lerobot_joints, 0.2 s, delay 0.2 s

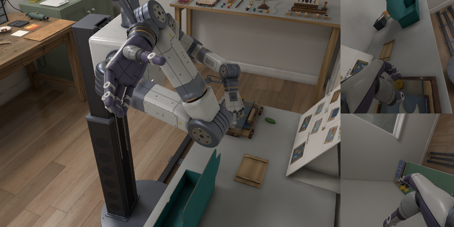R joints 79 13 14 131 108 107 -96, 301 -533 644, 66 -75 5, -62 -58 -53, 96, tips 15 -12 123, 21 106 124, 4 106 125, -13 107 122, -28 104 102. L joints 11 53 -34 122 64 -59 -24, 393 173 51, 0 0 -100, -41 91 0, 35, tips 15 -22 124, 24 -71 125, 6 -72 126, -10 -40 62, -22 -40 57. Torso joints 720. Base. Camera 524 -985 940, -27 76 -59, 95 31 -3
{"right_j1.pos": 79.1, "right_j2.pos": 12.9, "right_j3.pos": 14.1, "right_j4.pos": 131.3, "right_j5.pos": 107.9, "right_j6.pos": 106.8, "right_j7.pos": -95.6, "right_grip.pos": 100, "right_thumb_x.pos": 15.0, "right_thumb_y.pos": -12.0, "right_thumb_z.pos": 123.1, "right_index_x.pos": 21.1, "right_index_y.pos": 105.6, "right_index_z.pos": 124.2, "right_middle_x.pos": 3.9, "right_middle_y.pos": 106.3, "right_middle_z.pos": 125.3, "right_ring_x.pos": -12.5, "right_ring_y.pos": 106.7, "right_ring_z.pos": 121.6, "right_little_x.pos": -28.1, "right_little_y.pos": 104.4, "right_little_z.pos": 102.2, "left_j1.pos": 11.1, "left_j2.pos": 53.4, "left_j3.pos": -34.0, "left_j4.pos": 121.9, "left_j5.pos": 63.9, "left_j6.pos": -59.4, "left_j7.pos": -24.0, "left_grip.pos": 36, "left_thumb_x.pos": 15.2, "left_thumb_y.pos": -21.8, "left_thumb_z.pos": 124.1, "left_index_x.pos": 23.8, "left_index_y.pos": -71.4, "left_index_z.pos": 125.3, "left_middle_x.pos": 6.1, "left_middle_y.pos": -71.7, "left_middle_z.pos": 125.6, "left_ring_x.pos": -9.8, "left_ring_y.pos": -40.5, "left_ring_z.pos": 62.4, "left_little_x.pos": -21.7, "left_little_y.pos": -39.8, "left_little_z.pos": 57.0, "t1.pos": 720.3, "forward.pos": 0.0, "left.pos": 0.0, "turn_left.pos": 0.0}

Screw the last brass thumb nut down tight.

{"right_j1.pos": 79.1, "right_j2.pos": 12.9, "right_j3.pos": 14.1, "right_j4.pos": 131.3, "right_j5.pos": 107.9, "right_j6.pos": 106.8, "right_j7.pos": -95.6, "right_grip.pos": 100, "right_thumb_x.pos": 14.9, "right_thumb_y.pos": -12.0, "right_thumb_z.pos": 123.1, "right_index_x.pos": 21.1, "right_index_y.pos": 105.6, "right_index_z.pos": 124.3, "right_middle_x.pos": 3.9, "right_middle_y.pos": 106.3, "right_middle_z.pos": 125.3, "right_ring_x.pos": -12.6, "right_ring_y.pos": 106.7, "right_ring_z.pos": 121.6, "right_little_x.pos": -28.1, "right_little_y.pos": 104.3, "right_little_z.pos": 102.2, "left_j1.pos": 11.7, "left_j2.pos": 53.9, "left_j3.pos": -33.6, "left_j4.pos": 122.9, "left_j5.pos": 64.5, "left_j6.pos": -60.3, "left_j7.pos": -23.2, "left_grip.pos": 36, "left_thumb_x.pos": 15.1, "left_thumb_y.pos": -22.1, "left_thumb_z.pos": 124.1, "left_index_x.pos": 23.7, "left_index_y.pos": -71.7, "left_index_z.pos": 125.3, "left_middle_x.pos": 6.1, "left_middle_y.pos": -71.5, "left_middle_z.pos": 125.6, "left_ring_x.pos": -9.7, "left_ring_y.pos": -40.4, "left_ring_z.pos": 65.8, "left_little_x.pos": -21.5, "left_little_y.pos": -39.5, "left_little_z.pos": 58.6, "t1.pos": 720.3, "forward.pos": -0.1, "left.pos": -0.2, "turn_left.pos": 0.0}
